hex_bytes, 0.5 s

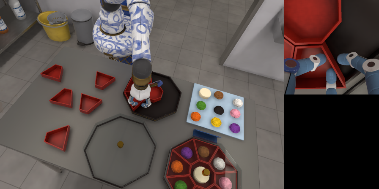R 41 724 445, 3 100 5, -14 5 -99, 22, tips 0 -19 146, 17 10 146, -16 9 146. Base. Camera 757, 6 83 56, 100 -7 0

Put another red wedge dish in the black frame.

65B7F96387E67FB846D1A8008008008087FE80D7F680C80E800800800
